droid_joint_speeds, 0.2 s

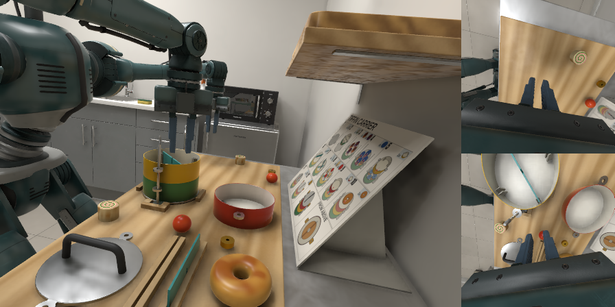R joints 112 28 -106 95 -71 84 -54, 467 -103 991, 0 0 -100, 89 45 0, 21. L joints 100 64 -94 108 96 -93 -46, 434 302 963, 1 -1 -100, 100 0 1, 14. Torso joints 352. Base. Camera 650 -600 1127, -14 96 -26, 98 18 11

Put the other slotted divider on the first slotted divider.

[-0.13, 0.33, -0.22, -0.21, -0.14, -0.14, 0.01, 0.81, 0.00, 0.01, 0.00, 0.01, 0.00, 0.01, 0.00, 0.87, 0.002, 0.000, 0.000, 0.00]
